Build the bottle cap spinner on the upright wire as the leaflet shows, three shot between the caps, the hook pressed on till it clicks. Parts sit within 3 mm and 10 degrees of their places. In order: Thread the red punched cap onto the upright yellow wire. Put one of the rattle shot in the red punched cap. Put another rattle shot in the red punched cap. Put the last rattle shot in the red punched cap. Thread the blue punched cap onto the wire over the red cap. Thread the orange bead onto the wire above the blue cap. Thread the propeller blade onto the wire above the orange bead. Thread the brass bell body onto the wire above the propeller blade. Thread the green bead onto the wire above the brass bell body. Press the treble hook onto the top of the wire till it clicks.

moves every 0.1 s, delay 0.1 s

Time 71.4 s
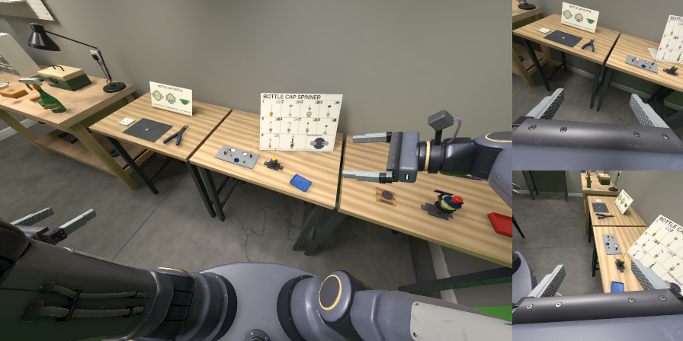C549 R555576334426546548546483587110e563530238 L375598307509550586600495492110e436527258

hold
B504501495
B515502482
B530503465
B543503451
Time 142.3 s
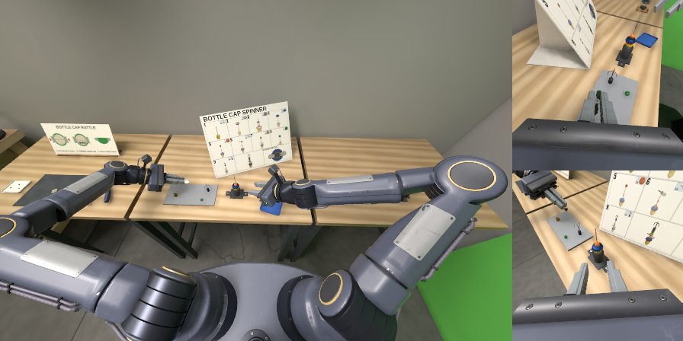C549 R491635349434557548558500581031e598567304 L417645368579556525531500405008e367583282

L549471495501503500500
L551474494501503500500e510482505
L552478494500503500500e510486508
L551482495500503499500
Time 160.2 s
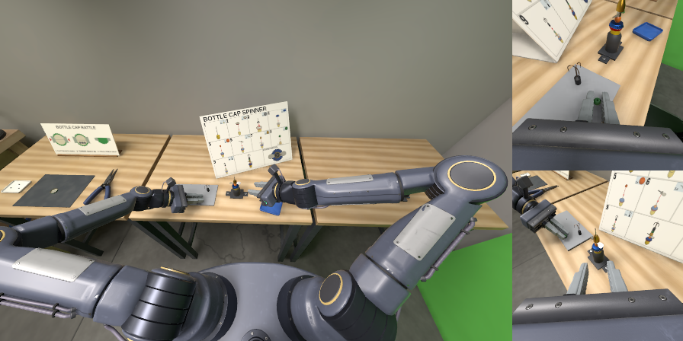C549 R491636349434558548558500581031e598567304 L435661354574558534541500409012e366582276

L516460503500501500500e511474498
L524459504500502500500e514473503
L530462506500502500500e515476508
L534467507500502500500
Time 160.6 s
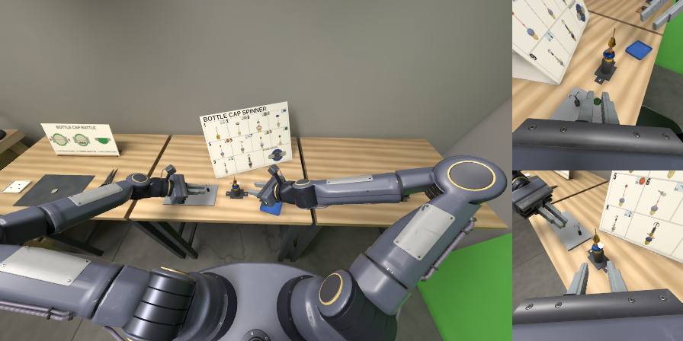C549 R491636349434557548558500581031e598568305 L442645356574559532539500408012e371570275

L538470508500502500500
L540475509501502499500
L541479509501502499500
L537486508500502500500
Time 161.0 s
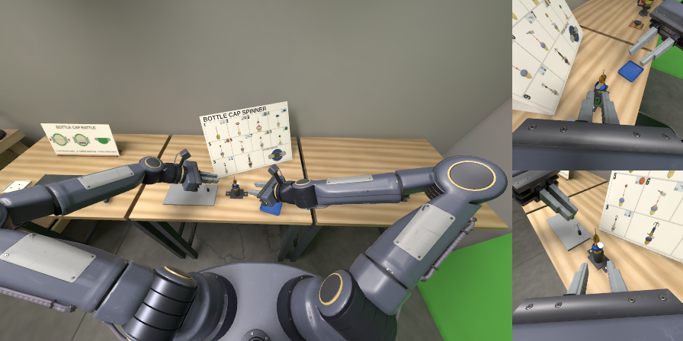C549 R491636349434557548559500581031e598567304 L458632359575559529536500407012e378562282

L533493507500502500500
L524501505
L513506502500501500500
L506505500
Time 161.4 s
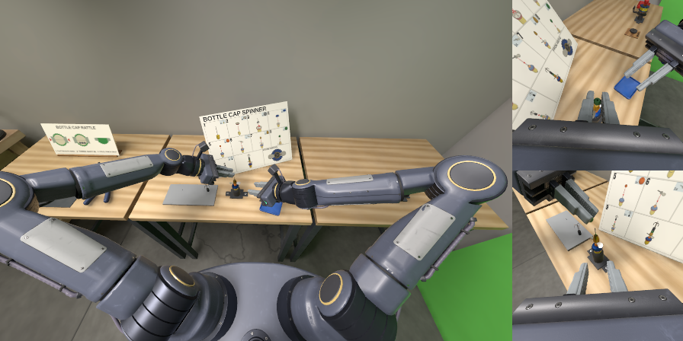C549 R491636349434557548559500581031e598567304 L472629363576559527534500406012e384560291

hold
hold
hold
L500501499
L500503499
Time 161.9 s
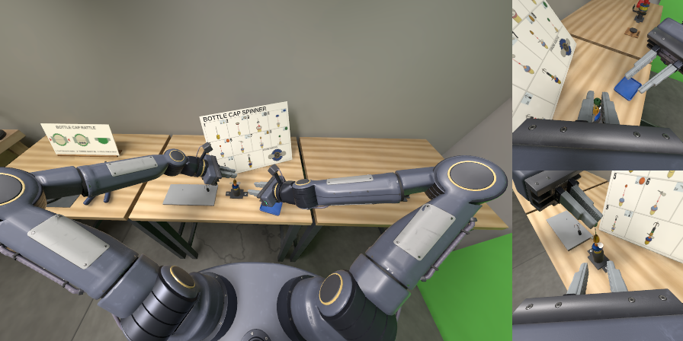C549 R491636349434557548558500581031e598567304 L474630363576559527533500406012e385560293

L500504498
L500505498
L500505499
hold
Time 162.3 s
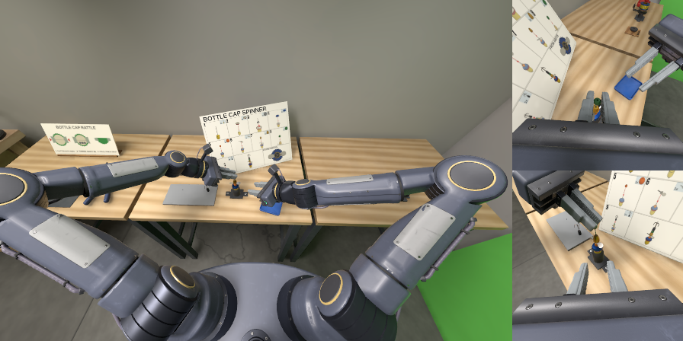C549 R491636349434557548558500581031e598567304 L474632363576559527533500406012e384562294

hold
hold
L501505499
L501510499
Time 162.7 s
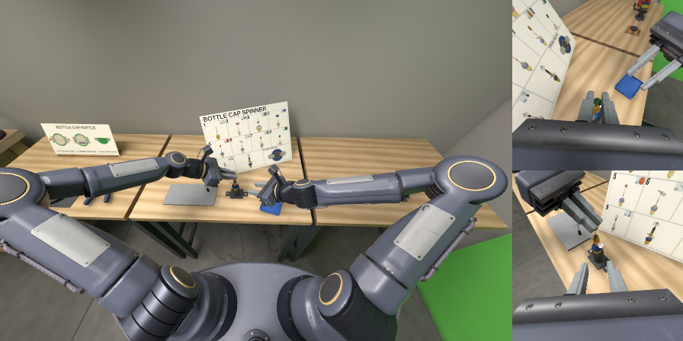C549 R491636349434557548558500581031e598567304 L474633363576559527533500406012e384562294

L501510499
L500507498e496508504
L500503498
hold
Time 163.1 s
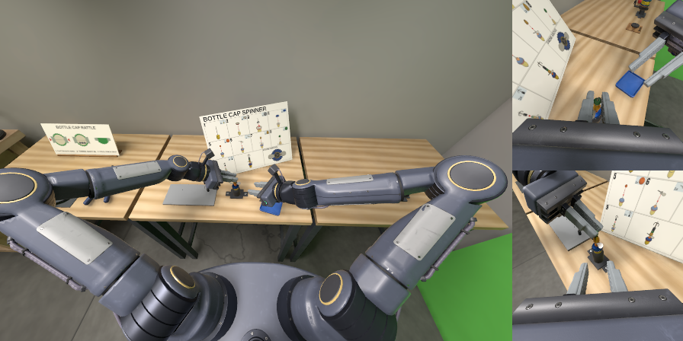C549 R491636349434557548558500581031e598568304 L474637363576559527533500406012e383565296

hold
hold
hold
hold
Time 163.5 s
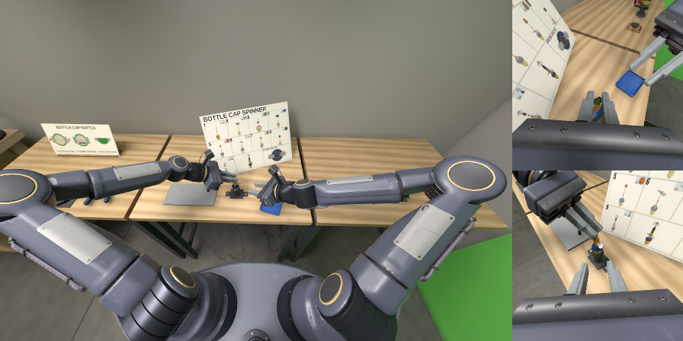C549 R491636349434557548558500581031e598568304 L474637363576559527533500406012e382566296

hold
hold
L501500499500500500522
hold
L500499499
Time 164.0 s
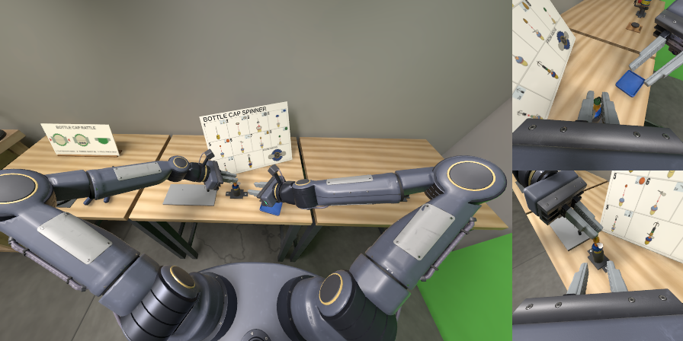C549 R491636349434557548558500581031e598568304 L474637363576559527533500406012e382566297

hold
hold
hold
hold
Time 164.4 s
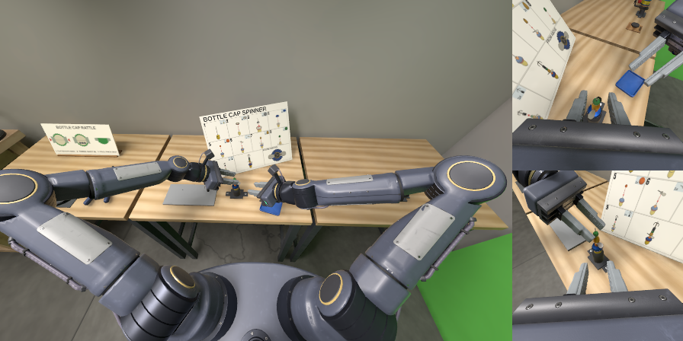C549 R491636349434557548558500581031e598568304 L474637363576559527533500406034e382566296

L494496497
L487492494
L485479493501499500500
L485466494501497500500
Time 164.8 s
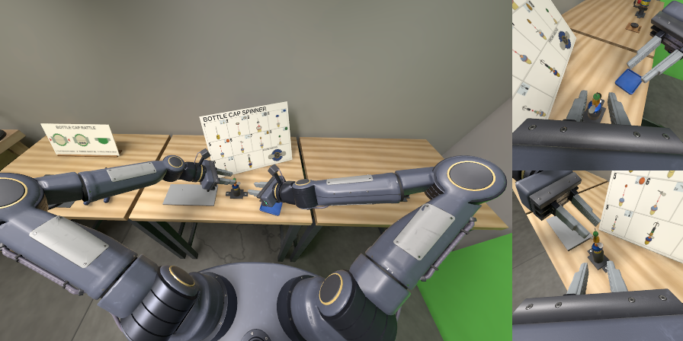C549 R491636349434557548558500581031e598568304 L470635361576559527534500406034e381564293

L484459495500494500500
L482459496500490499500e511474461
L475465497501487499500e510478459
L468476499501486499500
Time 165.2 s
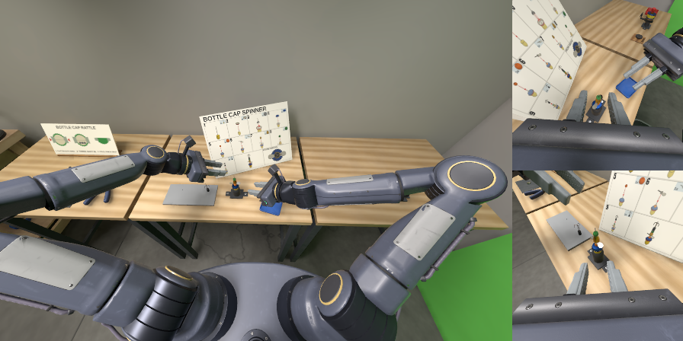C549 R491636349434557548558500581031e598567304 L462617360573558537545500411034e385553278

L465497502501485499500
L466518504501483499500
L472532505501483499500
L478538506501483499500
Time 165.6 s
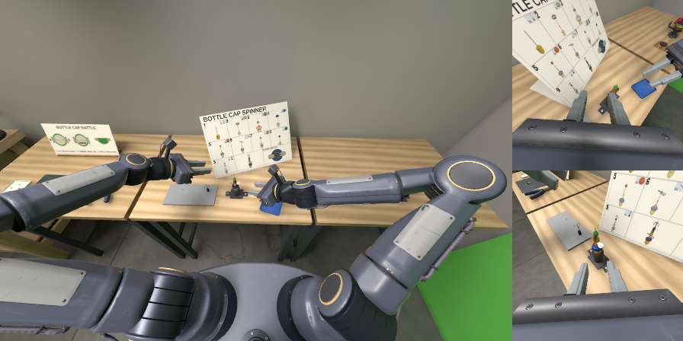C549 R491636349434557548558500581031e598568305 L447620362562557554565501424034e386549266

L484540505501483499500
L488542505501482499500
L491544505501482500500
L493543504501483500500
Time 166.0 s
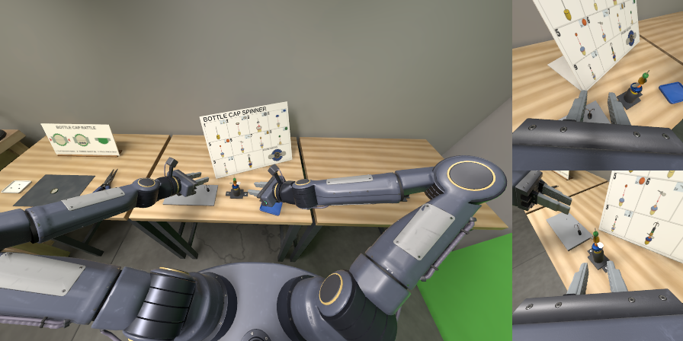C549 R491636349434557548558500581031e598568305 L441638365547555569583500444034e376561270

L495538503501484500500e480545522
L497531503501485500500
L499524502501486500500
L499518501500488500500
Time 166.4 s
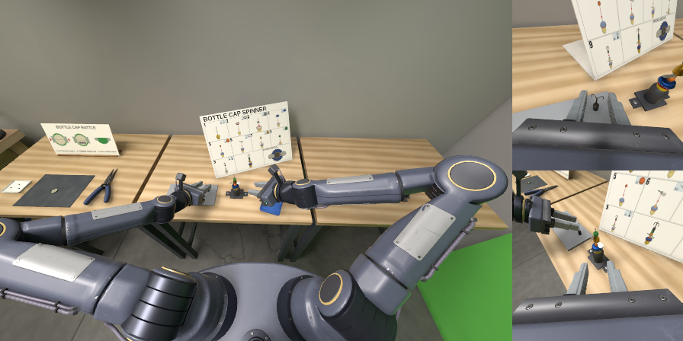C549 R491635349434558548558500581031e598567304 L439654366530553579593500464034e367581279

L500509501500492500500
L500502500
hold
L500499499
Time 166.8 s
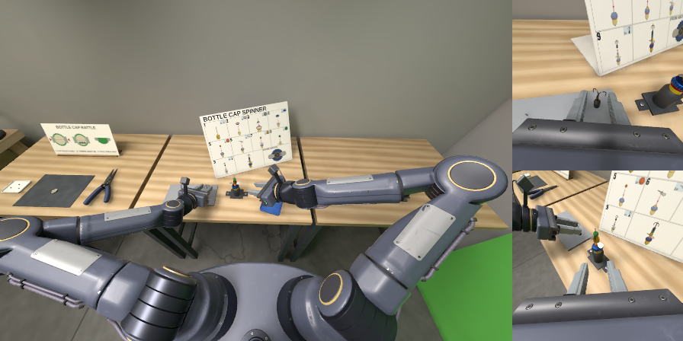C549 R491635349434557548558500581031e598567304 L438658367523553582596500473034e366590284

hold
L501503499
L501509500
L501511500
L501510499
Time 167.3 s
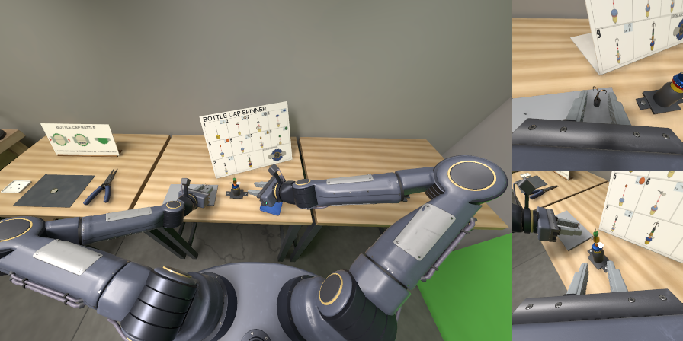C549 R491635349434557548558500581031e598567304 L439660367523553582596500473034e365592285

L501506499
L500502499
hold
hold
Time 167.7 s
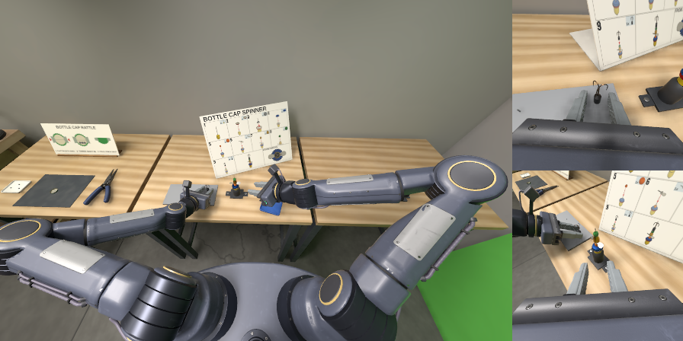C549 R491635349434557548558500581031e598567304 L439663367523553582596500473034e365596285

L501499499500500500466
hold
hold
L500499499
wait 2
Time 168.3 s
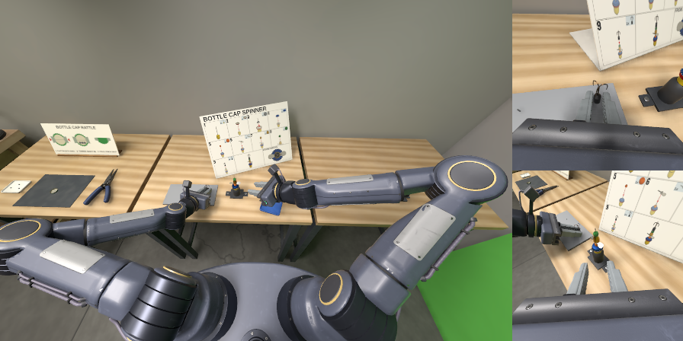C549 R491636349434557548558500581031e598567304 L439663367523553582596500473012e365596285

hold
hold
L501486499
L503472499
L510460498
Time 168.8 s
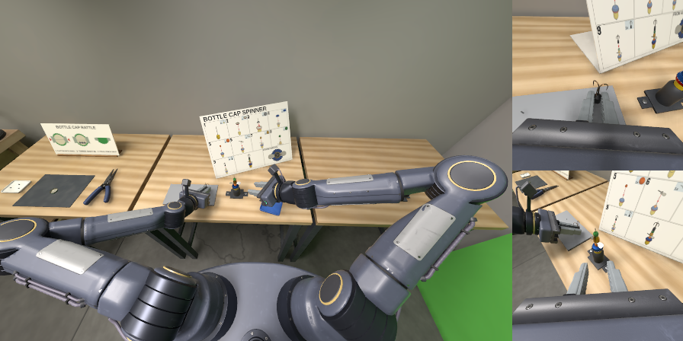C549 R491636349434558548558500581031e598567304 L439659367523553582596500473011e365593285

L517454498
L526454497
L533459496
L539465495
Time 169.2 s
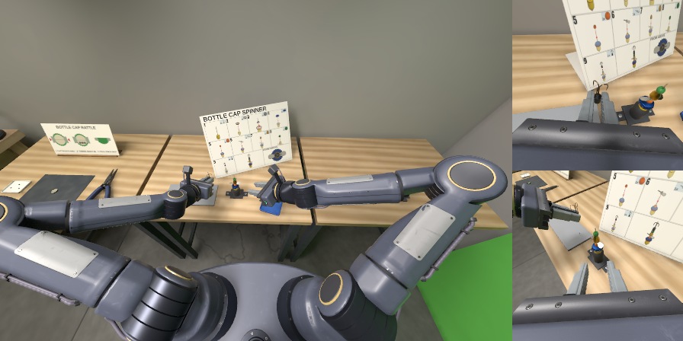C549 R491636349434557548558500581031e598567304 L448640366523553582596500473011e374571286

L543470494
L542478494
L538487495
L529498497
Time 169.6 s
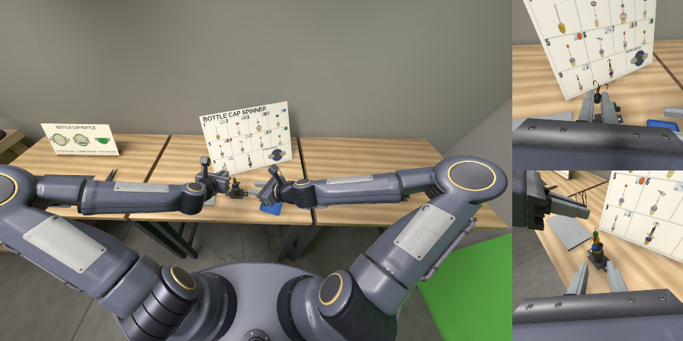C549 R491635349434557548559500581031e598567304 L466628364523553582596500473011e386559294

L518506498
L507506498
hold
hold
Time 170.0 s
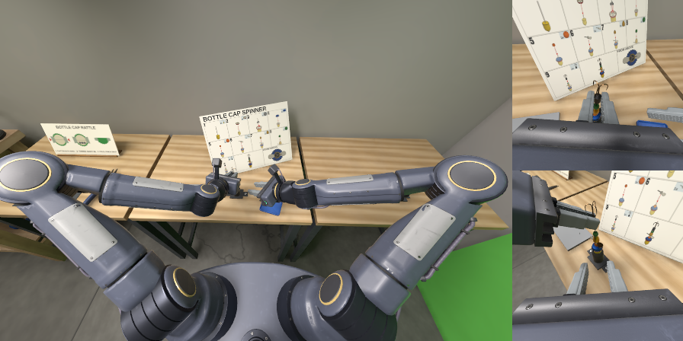C549 R491636349434557548558500581031e598567304 L472630363523553582596500473011e391561304

hold
hold
L501501500
L501503500
L500504499
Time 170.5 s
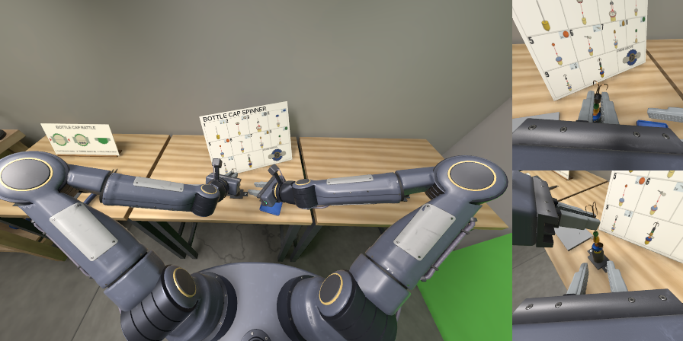C549 R491635349434557548558500581031e598567304 L472631363523553582596500473011e391562305

L500504499
L500504499
L500503499
L500502499
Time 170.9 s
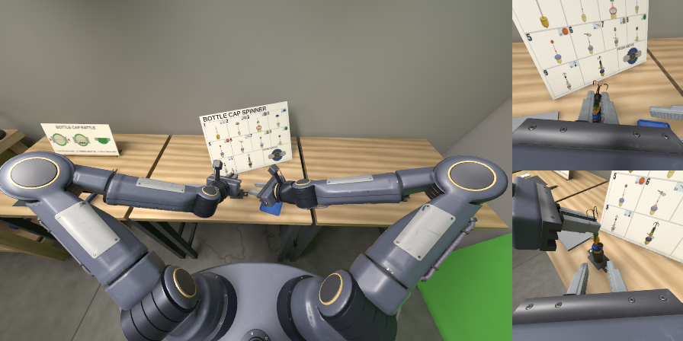C549 R491635349434557548558500581031e598567304 L472633363523553582596500473011e391564307

hold
hold
hold
L500501499
L500503499
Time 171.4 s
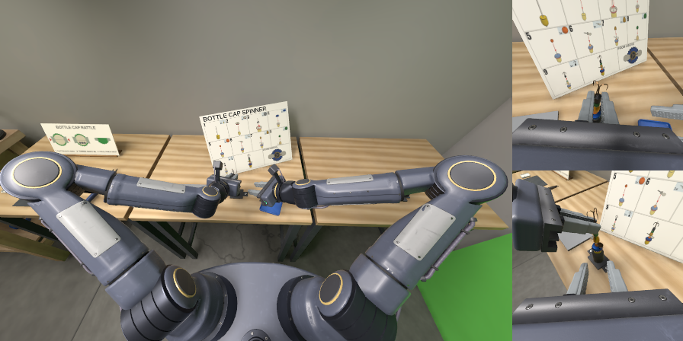C549 R491635349434557548558500581031e598567304 L472633363523553582596500473011e391564307

L500504498
L500504498
L500506499
L500508499
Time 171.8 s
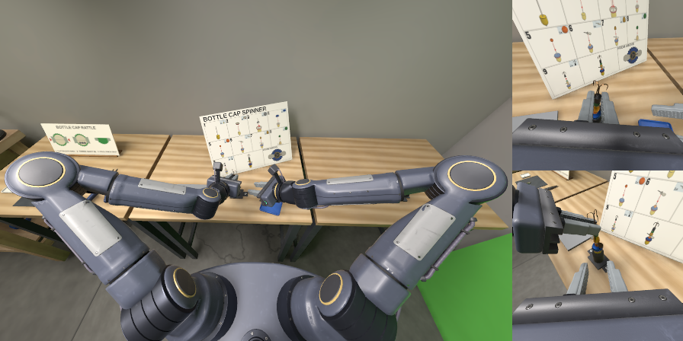C549 R491635349434557548558500581031e598567305 L473634363523552582596500473011e391566309

L500510498
L499512498
hold
hold
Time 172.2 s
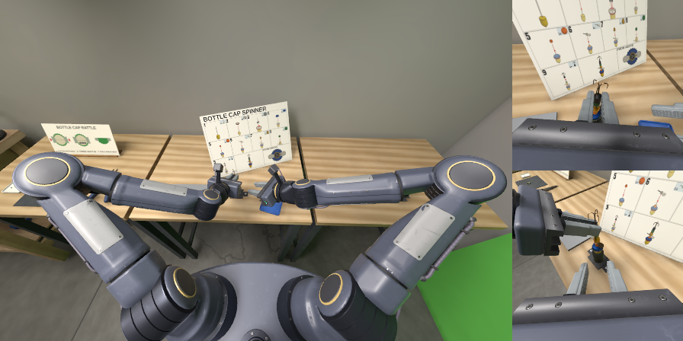C549 R491636349434557548558500581031e598568305 L473634364523550583596501473012e391568310

hold
L499505498
L500500498
L500499498
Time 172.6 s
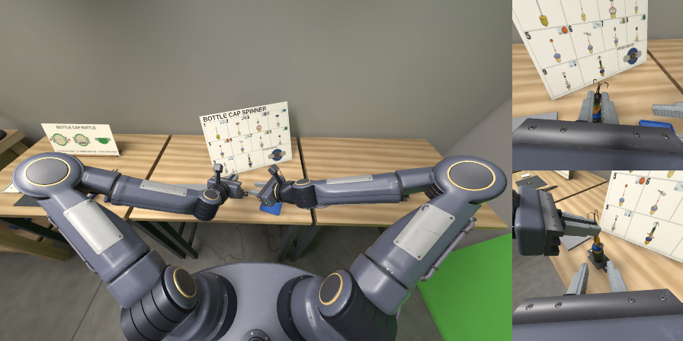C549 R491636349434557548558500581031e598568305 L473634363523551583596500473011e391567310

hold
L500499498
hold
L500499498500500500520
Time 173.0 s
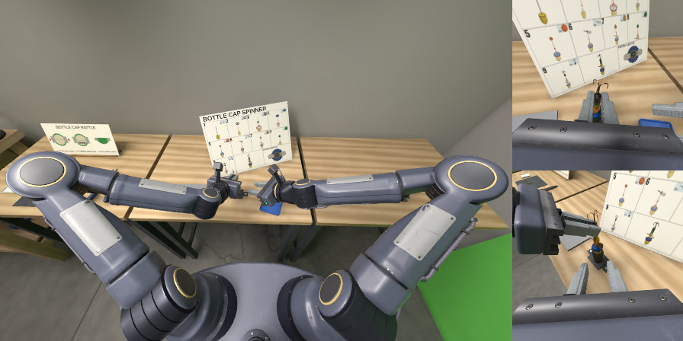C549 R491635349434557548558500581031e598567304 L473634363523553582596500473011e391566308

hold
hold
hold
hold
hold
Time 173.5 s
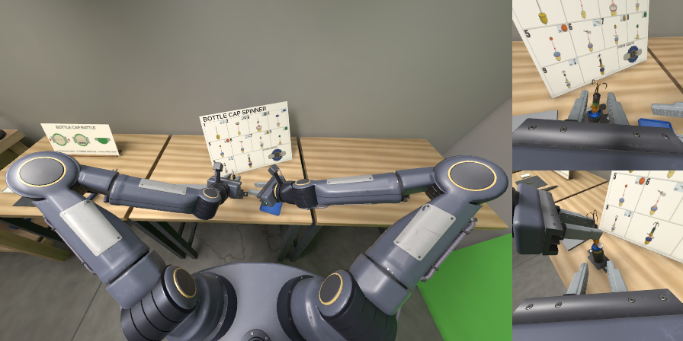C549 R491635349434557548558500581031e598567304 L473634363523553582596500473031e391565308

L499500498
L497500490
L495499480
L492495471499500500500e495489483
